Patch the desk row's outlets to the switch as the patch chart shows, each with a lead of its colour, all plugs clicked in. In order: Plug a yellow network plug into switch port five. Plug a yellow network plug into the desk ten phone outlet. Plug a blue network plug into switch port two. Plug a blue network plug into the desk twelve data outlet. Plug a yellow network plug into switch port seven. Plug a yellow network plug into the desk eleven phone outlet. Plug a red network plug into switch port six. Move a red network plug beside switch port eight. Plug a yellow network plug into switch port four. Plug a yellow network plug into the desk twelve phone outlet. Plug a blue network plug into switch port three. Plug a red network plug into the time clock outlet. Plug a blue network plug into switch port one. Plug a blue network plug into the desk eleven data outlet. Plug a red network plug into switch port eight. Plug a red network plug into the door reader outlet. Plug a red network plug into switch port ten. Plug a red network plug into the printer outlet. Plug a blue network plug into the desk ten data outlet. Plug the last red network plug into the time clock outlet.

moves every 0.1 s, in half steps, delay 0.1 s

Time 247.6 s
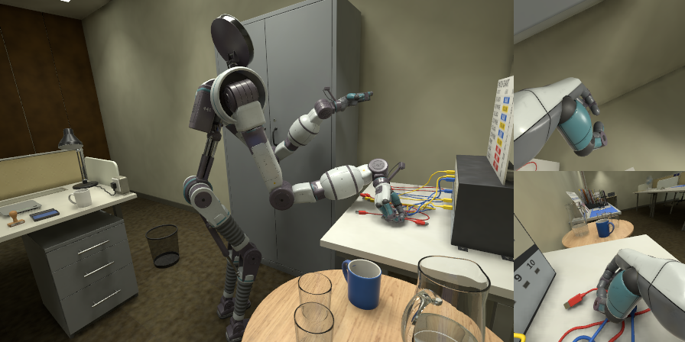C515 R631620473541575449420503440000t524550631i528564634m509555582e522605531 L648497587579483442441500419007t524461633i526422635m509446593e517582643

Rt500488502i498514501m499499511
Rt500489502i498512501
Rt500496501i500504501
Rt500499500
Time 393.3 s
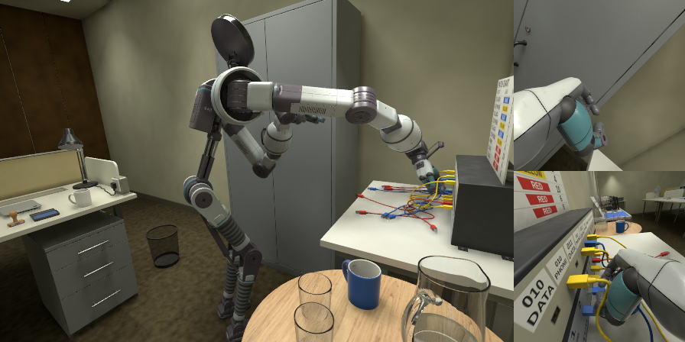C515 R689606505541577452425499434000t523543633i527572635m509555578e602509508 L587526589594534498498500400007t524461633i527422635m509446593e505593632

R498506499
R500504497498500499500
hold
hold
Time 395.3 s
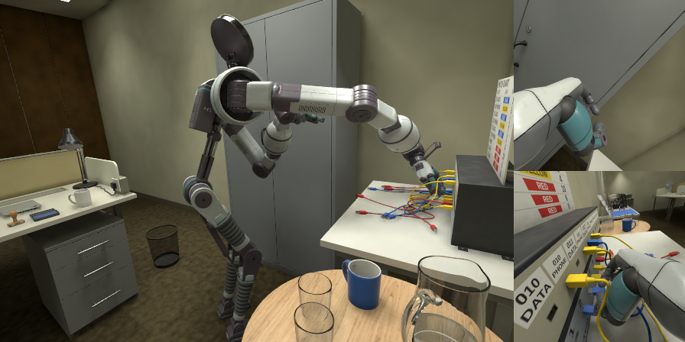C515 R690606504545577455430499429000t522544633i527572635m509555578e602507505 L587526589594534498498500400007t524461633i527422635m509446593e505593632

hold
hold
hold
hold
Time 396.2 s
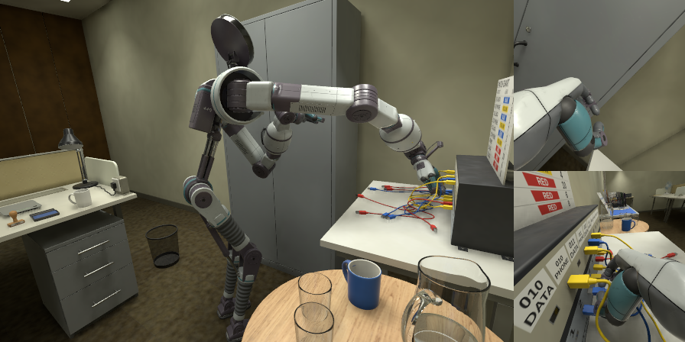C515 R690606504543580459430501429000t522544633i527572635m509555578e602506503 L587526589594534498498500400007t524461633i527422635m509446593e505593632

hold
R507502493
hold
R511502491500504500500
R513502492497504498500
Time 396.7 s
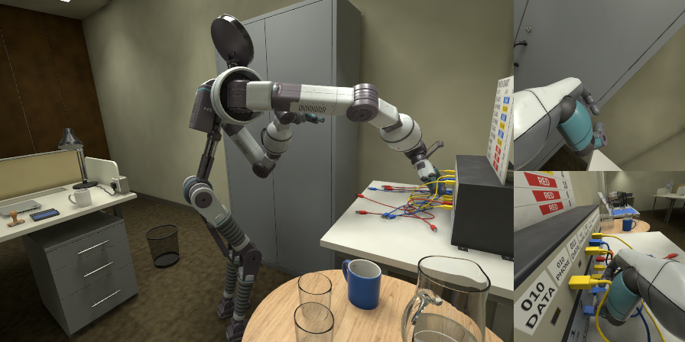C515 R691606504543580458430500429000t522544633i527573636m509555578e602507503 L586526589594534498498500400007t524461633i527422635m509446593e505593632

R513502492
R511504491500502500500
hold
hold
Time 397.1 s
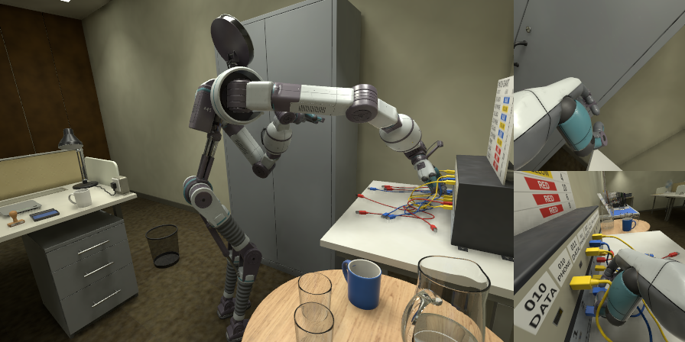C515 R691605504544578457430500429000t522544632i527572636m509555578e602507504 L586526589594534498498500400007t524461633i527422635m509446593e505593632

hold
R511504491500502500500
R514504490500502497500
R516504487500502497500
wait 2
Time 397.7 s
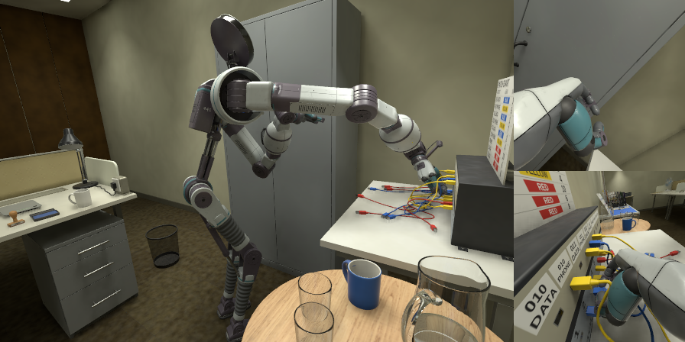C515 R692605503546577455429501429000t521544632i527573636m509555578e602507505 L586526590594534498498500400007t524461633i527422635m509446593e505593632

hold
hold
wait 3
R512508489
R514508490
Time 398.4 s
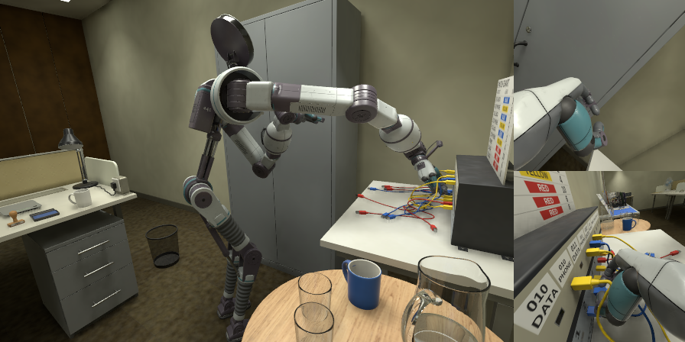C515 R692605503546577455429501429000t521544632i527573636m509555578e602507505 L586526589594534498498500400007t524461633i527422635m509446593e505593632

R516510491500500500500
R517510490
hold
hold
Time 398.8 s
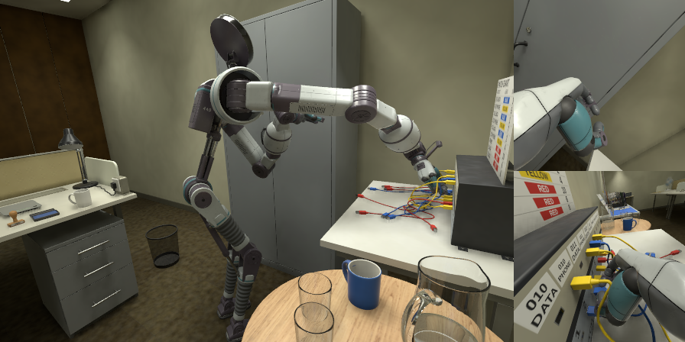C515 R692605503546576455430501429000t521544632i527573636m509555578e602508505 L586526589594534498498500400007t524461633i527422635m509446593e505593632

R511508491
R509506491t506519491
Rt505514494i503485492m500500503
Rt504504499i501495497m500499507
Rt503497501i500502499m500499513
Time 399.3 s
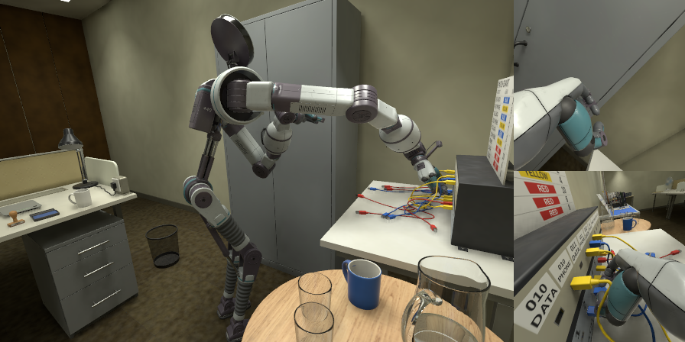C515 R692605503547576455430501429000t521544632i527573636m509555580e602507504 L587526589594534498498500400007t524461633i527422635m509446593e505593632

Rt503495501i499503499
Rt503495502i500503500m499500507
Rt502496501
Rt501496502i500502501m500500501
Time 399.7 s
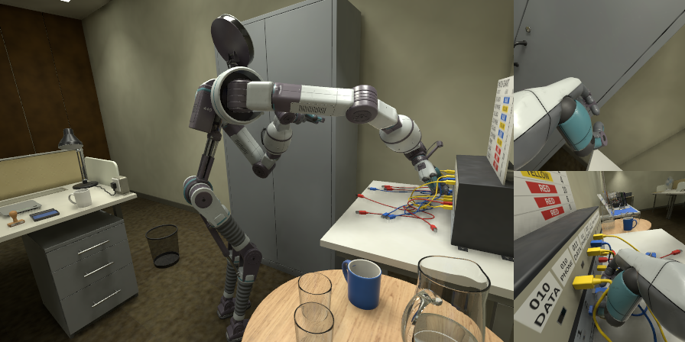C515 R693605503547576455430501429004t525541633i527576635m508554592e602508505 L587526589594534498498500400007t524461633i527422635m509446593e505593632

hold
Ri499502501
hold
R502504497t499498501
R498504499503502500500
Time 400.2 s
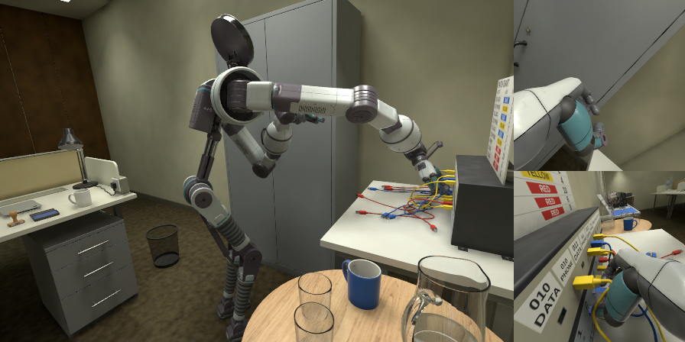C515 R692605503547576455430501429006t525539633i526577635m509554593e602508505 L587526589594534498498500400007t524461633i527422635m509446593e505593632

R494502501504502498500
R489502505504502498500t498499500i499500500
R486502510505500496500i500499500
R484502513505500493500t498500500
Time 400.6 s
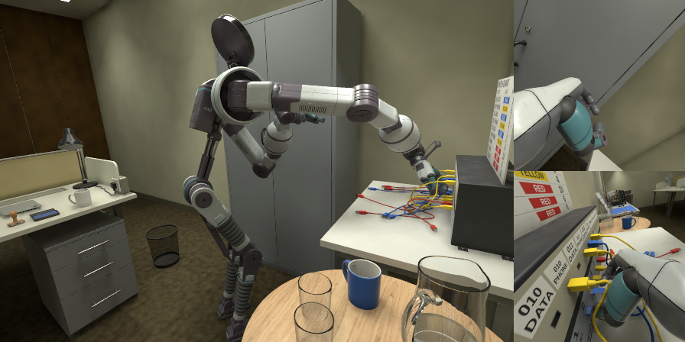C515 R690605504549575456429504429007t525538633i526578636m509554593e602506502 L587527589594534498498500400007t524461633i527422635m509446593e505593632

R485502511
R491502506501500498500t500501500
hold
hold
